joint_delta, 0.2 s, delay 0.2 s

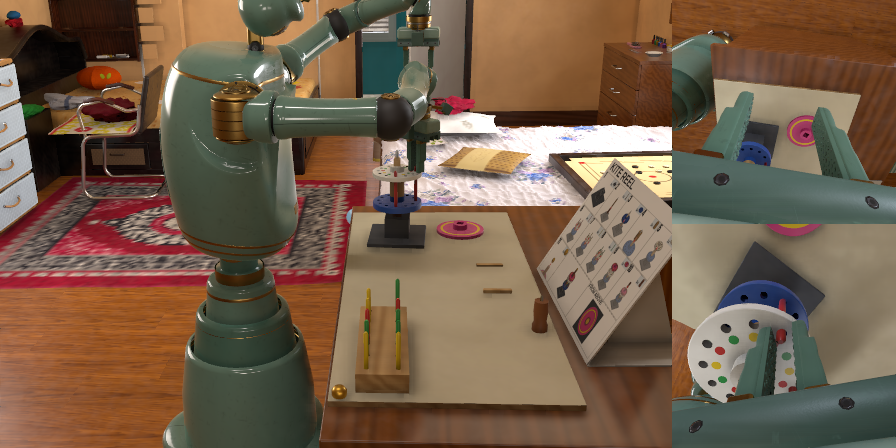R joints 97 8 -85 91 128 -116 77, 448 24 201, 0 0 -100, 70 -71 0, 16. L joints 132 59 -100 96 160 -135 -8, 462 345 374, 1 0 -100, 99 -11 1, 52. Torso joints 311. Base. Camera 382 -1775 730, -7 93 -35, 100 6 -3

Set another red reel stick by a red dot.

R529579505572541488502500 L499499500500499501500500
